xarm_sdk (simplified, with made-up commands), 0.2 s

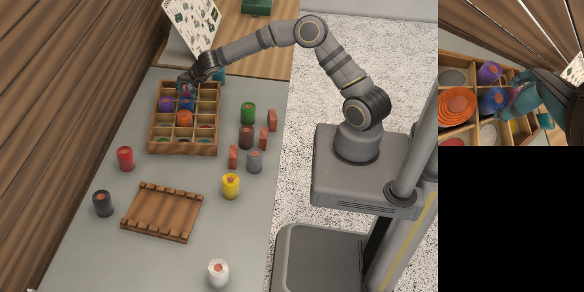R 622 -154 899, 2 0 -100, 80 -60 2, 63, tips 12 1 104, 18 77 106, 3 78 106. Base. Camera 284 1014 1878, 13 -69 -71, -98 -19 0
arm.set_servo_cartesian([621.6, -154.4, 899.0, 178.8, -0.5, 52.8])
arm.set_gripper_position(669)
arm.move_thumb(12.1, 1.4, 104.4)
arm.move_index(17.7, 77.3, 105.7)
arm.move_middle(3.0, 77.7, 105.6)
base.move(0.0, 0.0, 0.0)

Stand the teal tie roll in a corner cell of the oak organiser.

arm.set_servo_cartesian([605.6, -204.2, 914.9, 179.2, -0.1, 48.3])
arm.set_gripper_position(676)
arm.move_thumb(12.2, 1.4, 104.4)
arm.move_index(17.7, 77.6, 105.6)
arm.move_middle(3.0, 77.9, 105.6)
